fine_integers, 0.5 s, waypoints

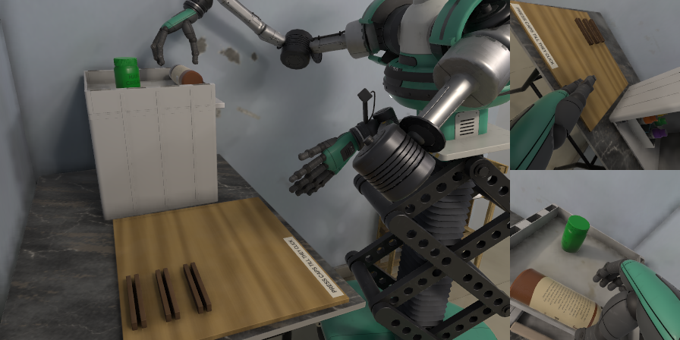R 648 -223 1036, -5 17 -98, 95 31 1, 75, tips 15 2 124, 21 92 125, 4 92 125, -13 93 122, -28 94 107. L 351 -4 836, 80 -56 -24, -42 -79 44, 30, tips 56 -104 75, 27 -144 97, 4 -153 102, -17 -144 98, -40 -123 85. Base. Camera 528 879 1146, -8 -93 -37, -100 8 1
64821,-22327,103566,-17627,-24251,-1638,7530,1501,157,12446,2096,9194,12504,409,9181,12523,-1259,9290,12162,-2805,9394,10709,35146,-397,83572,20636,-1458,13966,2988,5581,-10383,7451,2676,-14395,9677,409,-15347,10215,-1720,-14432,9772,-4029,-12320,8484,0,0,0

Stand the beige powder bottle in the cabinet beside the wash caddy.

66302,-21731,101238,-17583,-24213,-1618,7507,1497,154,12448,2091,9225,12528,405,9149,12521,-1265,9310,12168,-2800,9380,10714,35162,-386,83566,20636,-1452,13968,2982,5577,-10392,7451,2677,-14354,9720,401,-15344,10218,-1711,-14394,9832,-4015,-12266,8535,10,-5,1
